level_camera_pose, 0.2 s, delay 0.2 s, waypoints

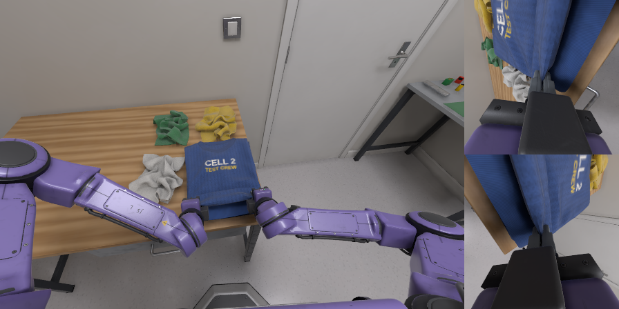R 81 595 312, -11 71 69, -11 -70 71, 8. L -124 597 280, -10 72 69, 11 70 -71, 8. Base. Head -3 50. Camera 1491, 0 77 64, 100 0 0
R520649328489571569489430571008 L469649320490572569511570429008 B500500500 E500500

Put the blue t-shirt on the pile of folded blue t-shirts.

R520651326489571570490429570005 L469651318490571570512570430004
